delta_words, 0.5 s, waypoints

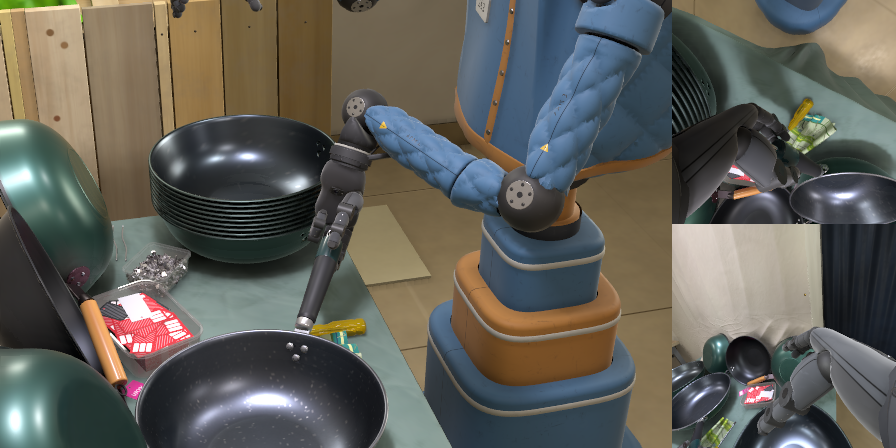R -177 589 1685, 14 64 -75, -94 -14 -30, 96, tips 17 -13 122, 29 106 123, 6 107 125, -18 107 121. L 4 873 1397, -26 34 -90, 15 -91 -39, 41, tips 17 -17 123, 26 -75 124, 6 -76 124, -13 -41 61. Camera 1008, 1 51 86, 100 -1 0

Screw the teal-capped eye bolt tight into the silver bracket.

R right 0 L right 1 near 1 tipaway 10 ccw 13 tipleft 35 close 1t500499500i500500500m500501500r500501505
